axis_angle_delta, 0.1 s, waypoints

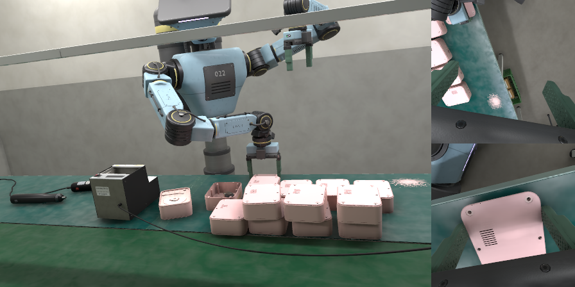R 331 23 12, 0 0 -100, 71 70 0, 94. L 354 198 395, 0 0 -100, -25 97 0, 110. Camera 1369 -677 475, -87 43 -25, 47 88 -11

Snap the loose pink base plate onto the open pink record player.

right position: 0.0 0.0 2.3; rotation: -0.20 -0.85 0.49 0.5; gripper: 8.4
left position: 0.0 0.0 0.0
